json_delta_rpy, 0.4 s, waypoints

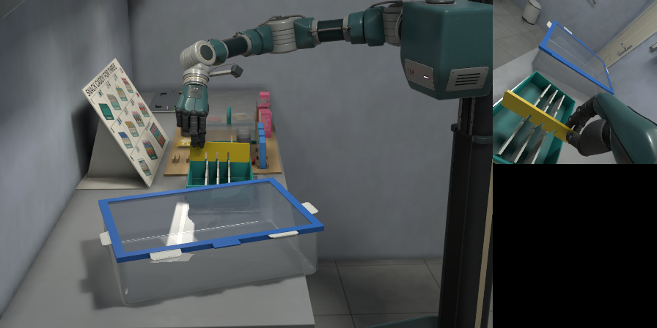R 647 -98 134, 8 3 -100, 28 96 6, 0, tips 15 39 124, 25 53 126, 6 54 125, -10 43 56, -22 42 51. Base. Camera 976 1500 644, -26 -91 -33, -96 28 -2

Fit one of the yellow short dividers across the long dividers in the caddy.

{"arm": {"position": {"x": -1.4, "y": 0.8, "z": -15.3}, "thumb": {"thumb_x": 4.0, "thumb_y": 17.0, "thumb_z": -6.0}, "index": {"index_x": -3.5, "index_y": -10.4, "index_z": -3.9}, "middle": {"middle_x": -1.0, "middle_y": -9.0, "middle_z": -4.0}, "ring": {"ring_x": -0.2, "ring_y": -0.2, "ring_z": 0.1}, "little": {"little_x": 0.5, "little_y": -0.4, "little_z": 0.4}}}
